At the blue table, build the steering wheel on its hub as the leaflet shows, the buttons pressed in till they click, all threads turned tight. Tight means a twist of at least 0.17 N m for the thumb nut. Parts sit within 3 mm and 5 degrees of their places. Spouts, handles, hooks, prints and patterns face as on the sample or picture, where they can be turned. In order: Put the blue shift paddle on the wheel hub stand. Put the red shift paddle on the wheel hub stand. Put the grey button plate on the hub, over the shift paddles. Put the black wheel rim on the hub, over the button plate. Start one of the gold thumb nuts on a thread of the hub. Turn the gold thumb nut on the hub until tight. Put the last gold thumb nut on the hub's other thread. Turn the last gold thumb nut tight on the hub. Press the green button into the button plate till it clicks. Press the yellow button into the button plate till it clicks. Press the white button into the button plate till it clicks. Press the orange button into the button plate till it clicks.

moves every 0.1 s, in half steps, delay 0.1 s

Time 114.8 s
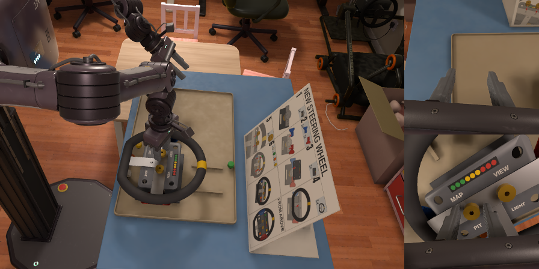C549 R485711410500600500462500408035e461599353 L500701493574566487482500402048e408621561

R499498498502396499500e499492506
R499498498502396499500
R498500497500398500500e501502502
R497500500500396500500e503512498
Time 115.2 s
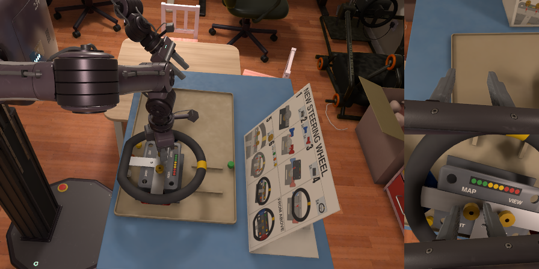C549 R486711409500600500538500408035e460595355 L500701493574566487482500402048e408621561

R497500500500396500500
R498498497500396500500e502502506
R499498498500396500500
R498500497502402499466e502508499
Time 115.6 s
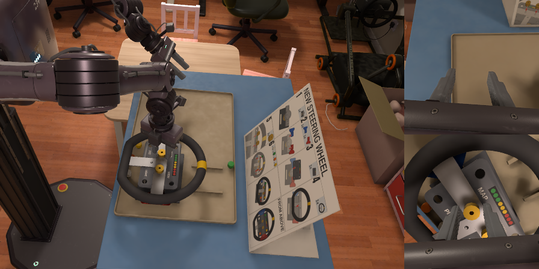C549 R485711409500600500593500462035e461596355 L500701493574566486482500402048e408621561

R499498498502424499500
R498498497500454500500
R498500497500492500500
R497500500500528500500
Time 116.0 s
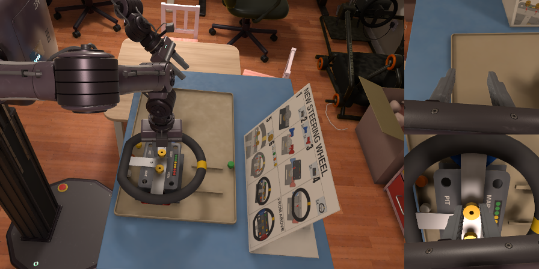C549 R486711409500600500600500509024e460595355 L500701493574566487482500402048e408621561

R497500500500564500500
R497500500500592500500
R497500500500604500500
R499500498500606500500
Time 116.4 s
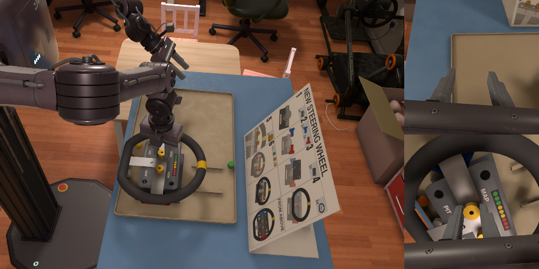C549 R486711409500600500591500458024e461599352 L500701493574566487482500402048e408621561

R499500498500604500500
R499500498500604500500
R499500498500604500500
R499500498501604502500
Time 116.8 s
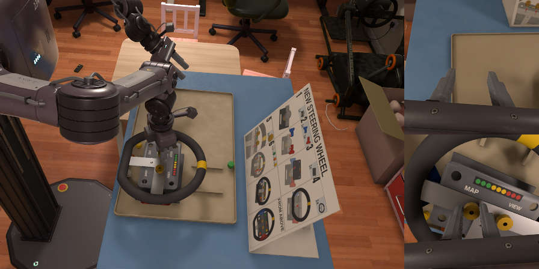C549 R485711409500600500533500406024e461606349 L500701493574566486482499402048e408621561

R499500498501604502500e500524493
R499500498501604502500
R499500498501604502500
R499500498501604502500e500522493
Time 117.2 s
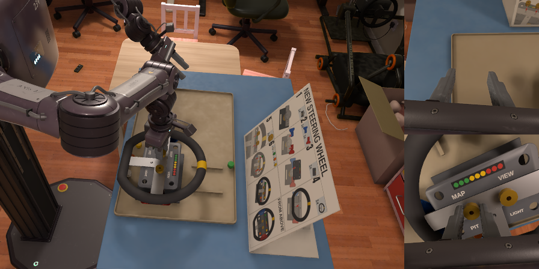C549 R485711409500600500457500410024e461611346 L500701493574566486482499402048e408621561

R499500498501604502500e501500502
R499500498501602502500
R498500497501604502500e498516494
R498500497501604502500
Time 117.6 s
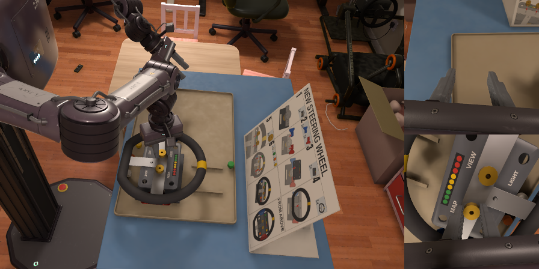C549 R486711409500600500406500467024e461614346 L500701493574566487482500402048e408621561

R498500497501604502500e500502500
R498500497502604499500e500496500
R498500497502604499500e500498503
R498500497503604500500e500496503
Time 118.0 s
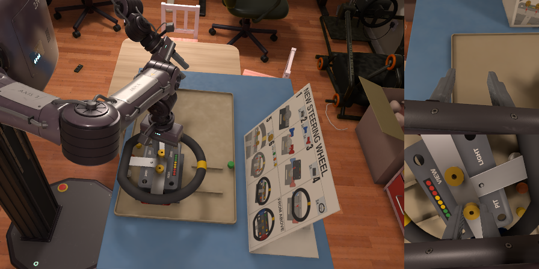C549 R486711409500600500410500544024e461615345 L500701493574566487482500402048e408621561

R498500497502602499500
R498500497502598499500
R496500498502576499500
R496500498502550499500
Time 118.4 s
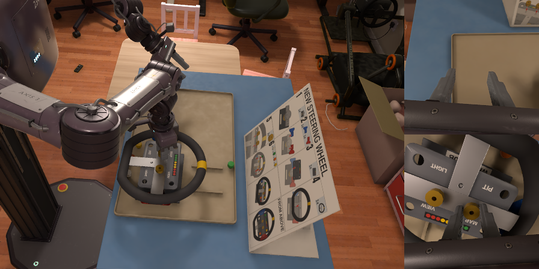C549 R486711409500600500464500593024e460617345 L500701493574566487482500402048e409620561

R496500498502524499500
hold
R496500498502500499500
hold
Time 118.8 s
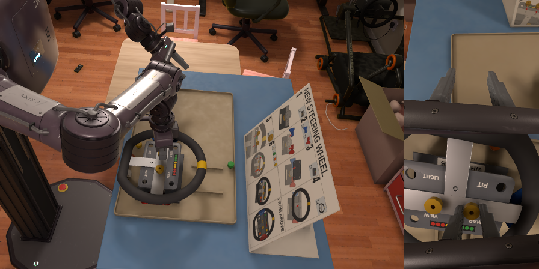C549 R486711409500600500480500598024e460619344 L500701493574566486482500402048e408620561

R496500498502496499510
R496500498502482499500
R496500498502464499500e503488500
R496500498502434499500
R496500498502408499500e504460517
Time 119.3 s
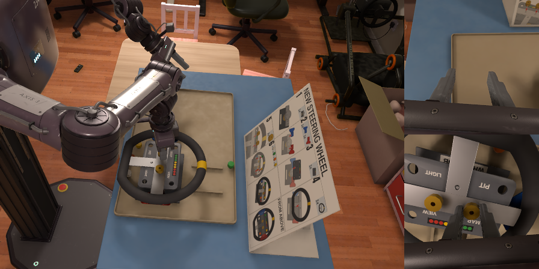C549 R486711409500600500467500595024e460618345 L500701493574566487482500402048e408621561

R499498498502396499500
R499496498500396500500e503464515
R497500500500396500500
R499498498502396499500
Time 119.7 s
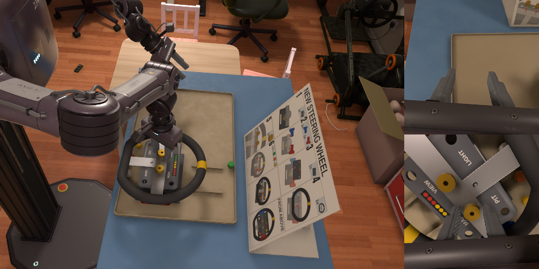C549 R485711409500600500413500549034e461610347 L500701493574566487482500402048e408621561

R499498498502398499500
R498498497500398500500
R496498498499396498500
R497500500500396497500
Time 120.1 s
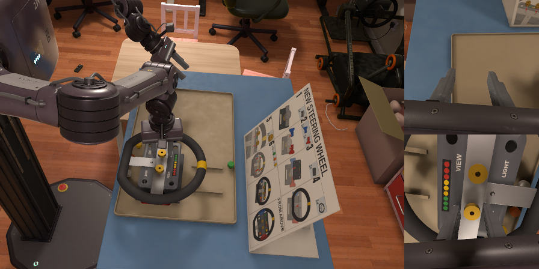C549 R486711409500600500404500472034e461605349 L500701493574566487482500402048e408621561

R499500498500398500500e500474517
R499498498500398500500
R497498500500396500500
R496498498500396500500
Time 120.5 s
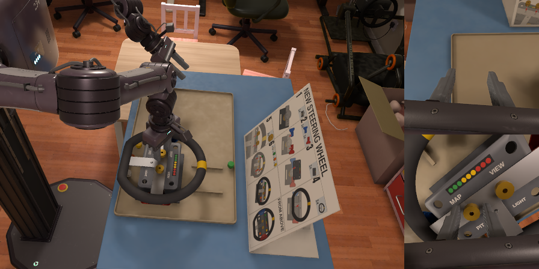C549 R486711409500600500451500413034e461600352 L500701493574566486482499402048e408621561

R498498497502396499500
R498500497502398499500e501496504
R499500498500398500500
R499500498500398500500e502504503
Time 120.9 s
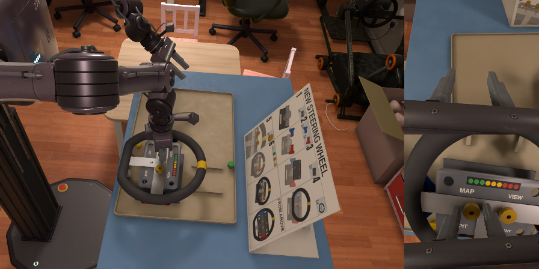C549 R486711409500600501528500404034e461596354 L500701493574566486482499402048e408621561

R499498498502396499500e500506497
R496498498500396500500e502506499
R498498497499398498500
R499500498502402499466e501502502
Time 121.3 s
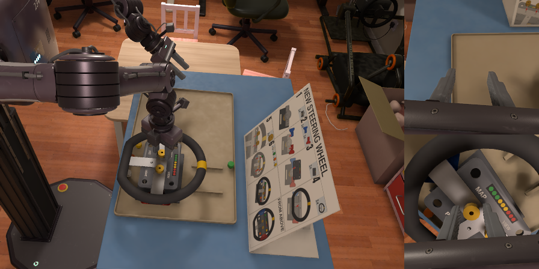C549 R486711409500600500588500452034e461596354 L500701493574566487482500402048e408621561

R499498498500424500500
R496498498500454500500
R497500500500492500500
R497500500500526500500
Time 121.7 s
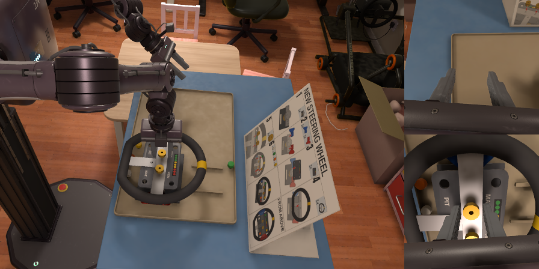C549 R486711409500600500600500506031e461595355 L500701493574566487482500402048e408621561

R497500500500564500500
R499500498500592500500
R499500498500604500500
R499500498500604500500
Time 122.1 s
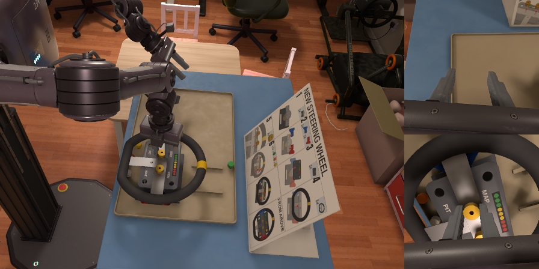C549 R486711409500600500593500464023e461599353 L500701493574566486482500402048e408621561

R499500498500604500500
R499500498500604500500
R499500498500604500500e501524492
R499500498500604500500
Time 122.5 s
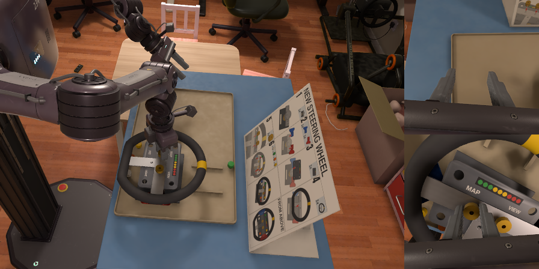C549 R486711409500600500541500409023e461606349 L500701493574566487482500402048e408621561

R499500498500604500500
R499500498500604500500
R499500498500604500500e500522493
R499500498500604500500
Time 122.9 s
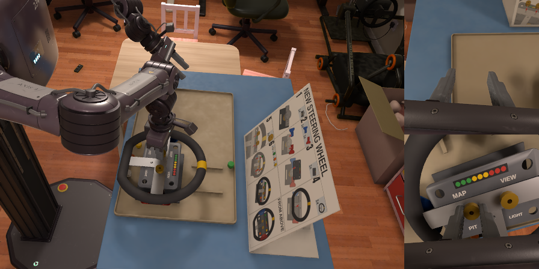C549 R486711409500600500464500407023e461611347 L500701493574566487482500402048e408621561

R499500498500604500500
R499500498500604500500e500520493
R499500498500604500500e501502502
R498500497500604500500e501496502
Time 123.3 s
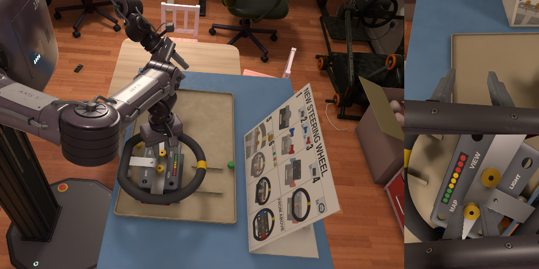C549 R486711409500600500408500460023e461616345 L500701493574566486482500402048e408621561

R498500497500604500500
R498500497500604500500e500502503
R498500497500604500500e502498499
R498500497500602500500e501496502
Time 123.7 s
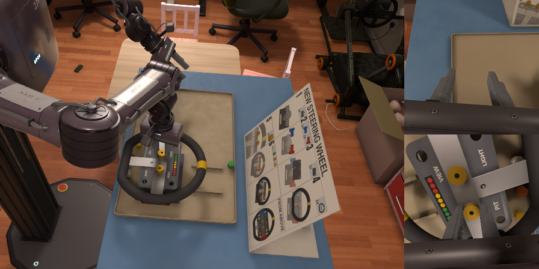C549 R486711409500600500407500537023e461616345 L500701493574566487482500402048e408621561

R498500497500604500500e501498502
R498500497500600500500
R498500497500576500500
R496500498500548500500
